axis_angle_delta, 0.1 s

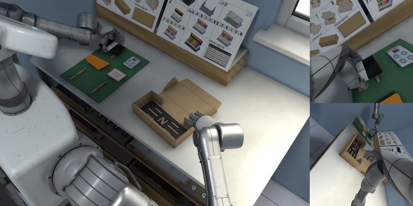R 557 -192 897, 34 1 -94, 11 99 5, 104, tips 7 -26 126, 25 129 124, 7 129 125, -12 129 121. L 674 521 823, 4 -6 -100, -99 -15 -3, 69, tips 12 -9 134, 25 -94 136, 6 -95 135, -12 -95 131. Base. Camera -24 -508 1854, 45 45 -77, 72 -69 1

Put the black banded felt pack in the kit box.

right position: 0.0 0.0 0.0; thumb: 0.0 -0.1 -0.1; index: 0.0 0.0 0.0; middle: 0.0 0.0 0.0; ring: 0.0 0.0 0.0
left position: -0.1 0.0 1.0; rotation: -0.55 0.84 0.01 0.1; gripper: 5.3; thumb: -0.1 -1.0 -0.1; index: -0.1 0.6 0.0; middle: 0.0 0.4 0.0; ring: 0.0 0.2 0.0
base: 0.0 0.0 0.0
